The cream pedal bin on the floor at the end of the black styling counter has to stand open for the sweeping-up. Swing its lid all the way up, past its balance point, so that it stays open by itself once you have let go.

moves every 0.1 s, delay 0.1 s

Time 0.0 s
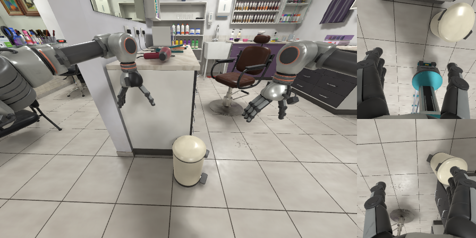C535 R593573357500600500400500502126t500425645i523574647m500574647r477574647e636527287 L452568380500600500600500498126t500576645i523426647m500426647r477426647e400523317

hold
R496507498502500500500
R491518495504500499500
R486529492507500499500
R480538490509500498500
R478543489510500498500
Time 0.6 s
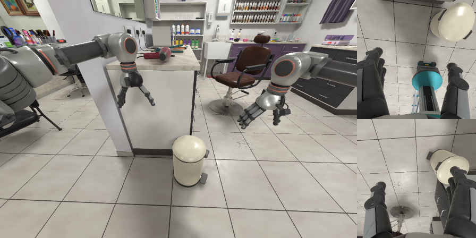C535 R587585354503599510400502503126t500425645i523574647m500574647r477574647e639531285 L452568380500600500600500498126t500576645i523426647m500426647r477426647e400523317

R478545489511500499500
R479546490512500499500e503510500
R479547490512500498500e499508505
R479547491512500498500e496510510
R480547492512500498500e493512514
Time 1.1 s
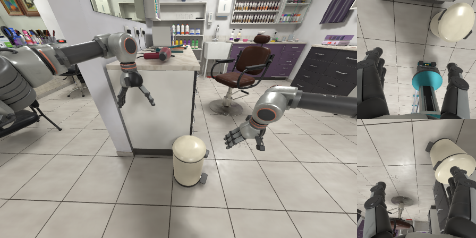C535 R576611349507595531400506504126t500425645i523574647m500574647r477574647e639537287 L452568380500600500600500498126t500576645i523426647m500426647r477426647e400523317

R481548493513500498500e490514518
R482548495513500498500e487524522
R483546496512500498500e490539520
R485542497512500498500e496559512
R487540499512500498500e498574502
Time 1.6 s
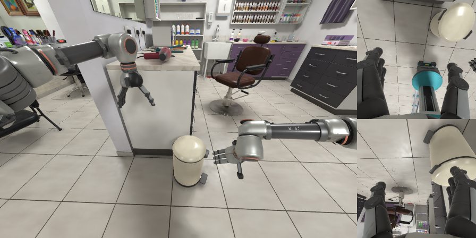C535 R566636347511585552401510506126t500425645i523574647m500574647r477574647e634555297 L452568380500600500600500498126t500576645i523426647m500426647r477426647e400523317

R489542500513500498500e498581492
R490545500513501497500e494578487
R492539501512501497500e491561487
R494528501510500498500e493541489
R498515501e497522492
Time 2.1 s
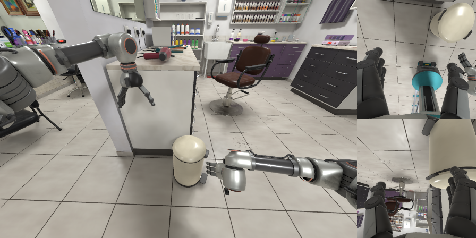C535 R560656348515572568401512509126t500425645i523574647m500574647r477574647e631590292 L452568380500600500600500498126t500576645i523426647m500426647r477426647e400523317

hold
hold
hold
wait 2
R502511506499499500500
R504523513498499500500
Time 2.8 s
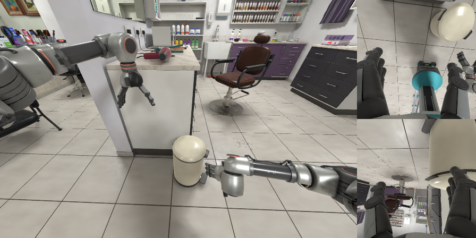C535 R560657348515571569401512509126t500425645i523574647m500574647r477574647e630593291 L452568380500600500600500498126t500576645i523426647m500426647r477426647e400523317

R506530518497498499500e497512496
R508532520496497499500e497513495
R508531523495496500500
R507527525495496500500
R506520525497497500500
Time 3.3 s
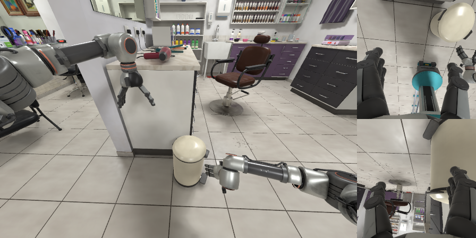C535 R564674359512576564401514503126t500425645i523574647m500574647r477574647e627598291 L452568380500600500600500498126t500576645i523426647m500426647r477426647e400523317

R506516524498498500500
R506512522
R507507520e494498507
R506500517
R505494514
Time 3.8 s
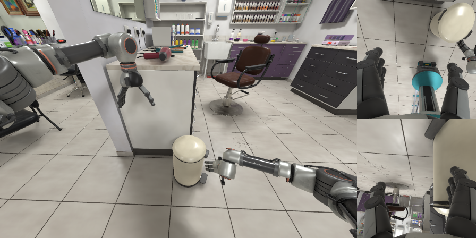C535 R568681372511577562401514500126t500425645i523574647m500574647r477574647e624598295 L452568380500600500600500498126t500576645i523426647m500426647r477426647e400523317

R504488509
R503483505
R501480502
R500478501
R500474501e506486502
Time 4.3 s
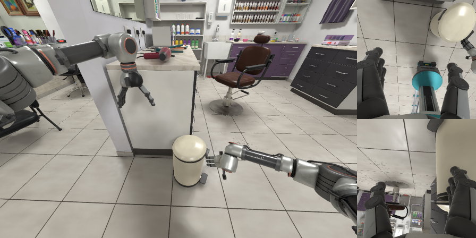C535 R569673375511577562401514500126t500425645i523574647m500574647r477574647e626594295 L452568380500600500600500498126t500576645i523426647m500426647r477426647e400523317

R499469501
R495463502
R492459504500500500500
R487456508501499500500r500502499e498482510
R482455510501498500500e494481514
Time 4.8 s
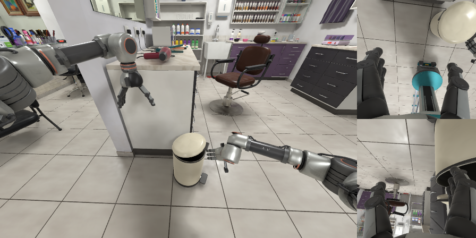C535 R567654376511577563401514500126t500425645i523574647m500574647r477573647e628585297 L452568380500600500600500498126t500576645i523426647m500426647r477426647e400523317

R476456513502498500500e489485516
R473459515502497500500e484487518
R470461517503497500500r500504499e482487519
R469464518503497500500e479487520
R468466519503496499500r500503499
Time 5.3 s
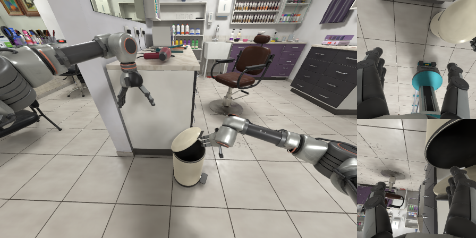C535 R553631384507574566401515495126t500425645i523574647m500574647r477574647e620577307 L452568380500600500600500498126t500576645i523426647m500426647r477426647e400523317

R466468520503496499500
R463471520503496500500r500501499
R462475521504496500500e471487519
R460479522504497500500e468485519
R460482522503497500500e464487518
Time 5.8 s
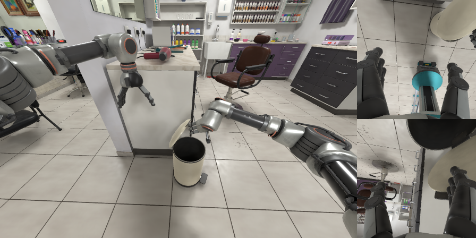C535 R534615396503570571402516488126t500425645i523574647m500574647r477574646e604570318 L452568380500600500600500498126t500576645i523426647m500426647r477426647e400523317

R463488520502497500500
R467492517
R472495514
R477497512501499500500r500501500
R482499509r500499500
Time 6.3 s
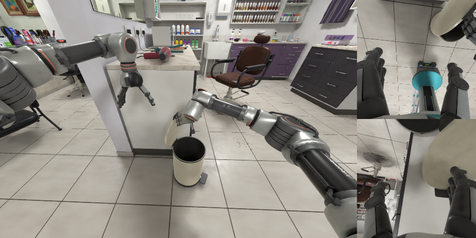C535 R515610406501569573402517486126t500425645i523574647m500574647r477575646e587568324 L452568380500600500600500498126t500576645i523426647m500426647r477426647e400523317

R486500507
R491500504
hold
hold
hold
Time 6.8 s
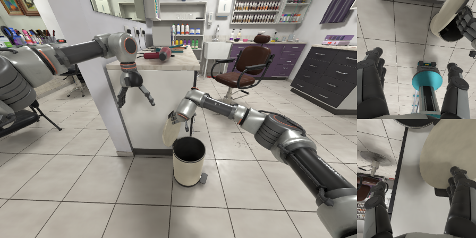C535 R510610409501568573403517485126t500425645i523574647m500574647r477574646e583568325 L452568380500600500600500498126t500576645i523426647m500426647r477426647e400523317

hold
hold
R509500493
R518500484
R524499475
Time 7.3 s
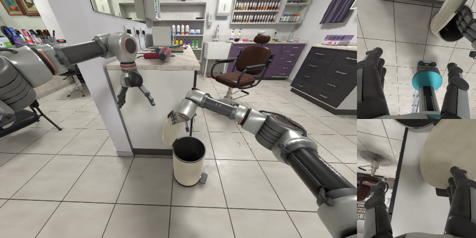C535 R513610407501568573403517485126t500425645i523574647m500574647r477574646e588568324 L452568380500600500600500498126t500576645i523426647m500426647r477426647e400523317

R525499468
R524498462e536498488
R522498459e533495488
R522498458e531497487
R521498458e527498487
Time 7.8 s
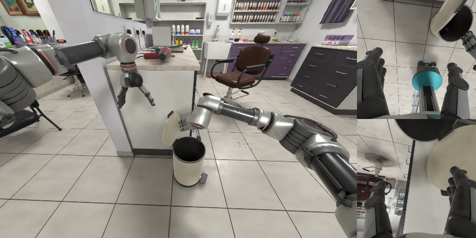C535 R525609387500568574403517485126t500425645i523574647m500574647r477574646e606568317 L452568380500600500600500498126t500576645i523426647m500426647r477426647e400523317

R520497459e525497487
R519498462e524498487
R516498469e519498489
R511499478e511498493
R506499489e507499496
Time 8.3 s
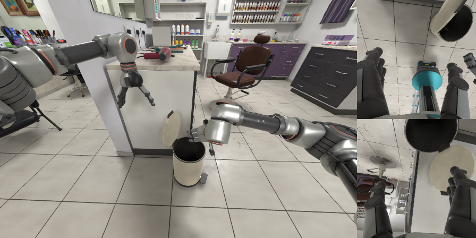C535 R535607367500568573403516485126t500425645i523574647m500574647r477574646e618567311 L452568380500600500600500498126t500576645i523426647m500426647r477426647e400523317

Re502500499
hold
R500501500
hold
hold
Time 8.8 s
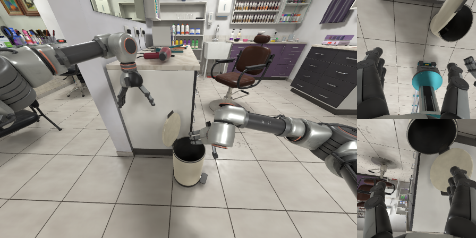C535 R536607365500568573403517485126t500425645i523574647m500574647r477574646e618567310 L452568380500600500600500498126t500576645i523426647m500426647r477426647e400523317

hold
hold
hold
hold
hold
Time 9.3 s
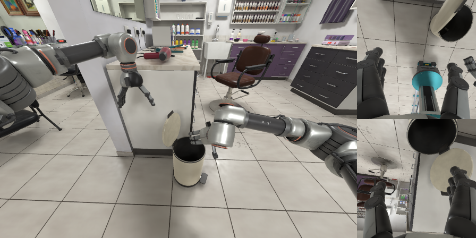C535 R536607365501568573403517485126t500425645i523574647m500574647r477574646e618567310 L452568380500600500600500498126t500576645i523426647m500426647r477426647e400523317

hold
hold
hold
hold
hold
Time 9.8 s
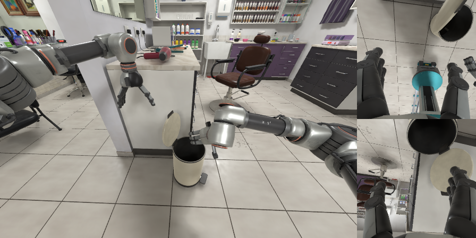C535 R536607365501568573403517485126t500425645i523574647m500574647r477574646e618567310 L452568380500600500600500498126t500576645i523426647m500426647r477426647e400523317

done
